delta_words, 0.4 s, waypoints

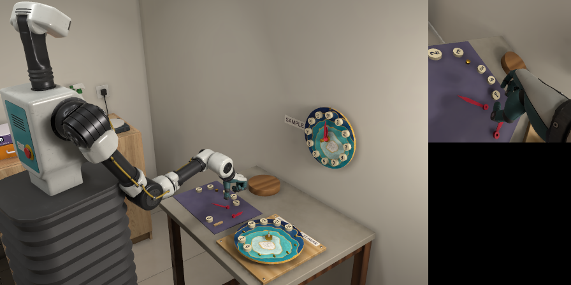R 44 881 1430, -1 100 0, 55 0 83, 22, tips 16 21 107, 17 73 108, 7 43 74, -10 40 66, -22 39 59. Base. Camera 1729, -1 41 91, 100 4 0

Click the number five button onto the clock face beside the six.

R left 19 down 18 away 95 ccw 10 open 1t501500501i500500500m500500499r500500500l500500500 B500500500
